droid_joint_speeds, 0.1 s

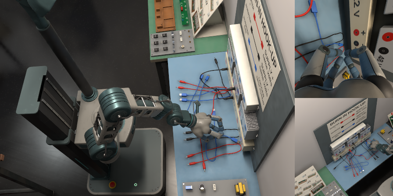R joints 82 -105 21 124 19 -8 68, 576 -72 102, 72 -4 -69, 43 -76 49, 14, tips 0 -19 155, 15 0 154, 0 14 154, -14 0 154. Torso joints 528. Base. Camera 469 -580 1377, -15 48 -87, 99 3 -16

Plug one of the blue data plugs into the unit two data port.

[-0.41, 0.34, 0.38, -0.42, -0.01, 0.64, 0.19, 0.88, 0.000, -0.052, 0.038, 0.081, 0.000, 0.049, 0.000, 0.091, 0.049, -0.093, 0.000, 0.050, 0.000, 0.000, 0.000, 0.00]
